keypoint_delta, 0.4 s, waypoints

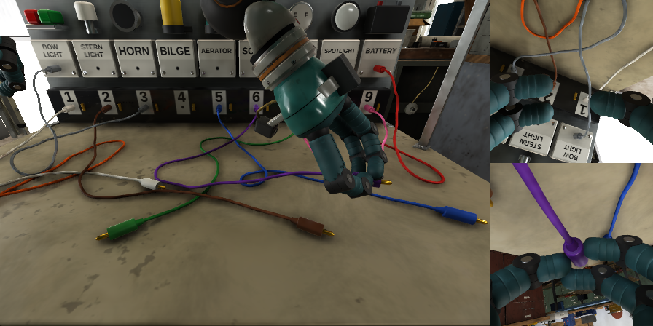R 139 138 210, 62 75 -23, 50 -16 85, 0, tips 0 -9 129, 12 16 131, -12 0 128. L -336 62 312, 0 74 67, -93 24 -26, 26, tips 0 22 130, 12 -21 130, -12 -21 130. Base. Head 0 29. Camera 192, 0 48 88, 100 0 0

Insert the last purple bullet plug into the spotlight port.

R516452537515502567499502572t500507495i500489494m500498498 L500500500t500500500i500499500m500500500 B500500500
